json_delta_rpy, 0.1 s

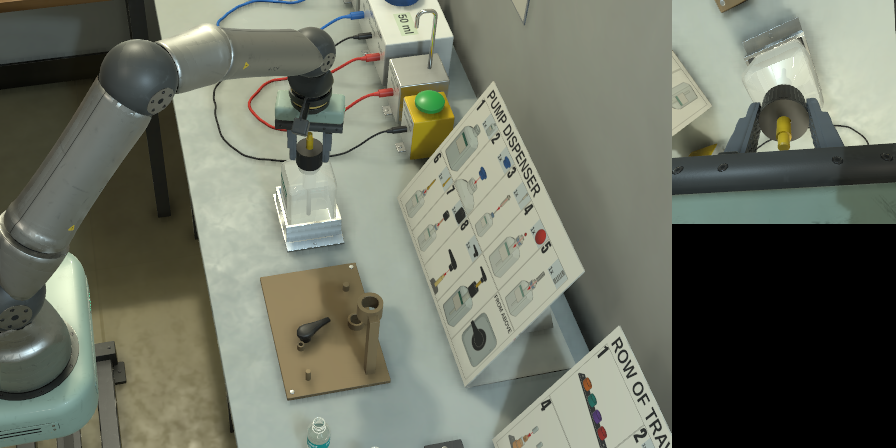R 538 267 173, 0 1 -100, -96 28 0, 44. Base. Camera 261 -1044 1529, 16 64 -75, 98 -21 3

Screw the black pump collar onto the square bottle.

{"arm": {"grip": 0.31}}
